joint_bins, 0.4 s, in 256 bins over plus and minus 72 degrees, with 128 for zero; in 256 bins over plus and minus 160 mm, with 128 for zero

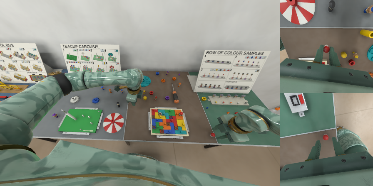R joints 94 77 -123 121 -130 71 -72, 332 -369 57, 0 0 -100, -98 -20 0, 36. L joints 70 29 -84 104 102 -110 15, 420 103 88, -1 2 -100, 100 -7 -1, 18. Torso joints 357. Base. Camera 132 14 585, 59 11 -80, 19 -98 0

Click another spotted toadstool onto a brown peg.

128 128 128 128 128 128 128 84 130 101 120 119 127 127 146 0 128 128 128 128
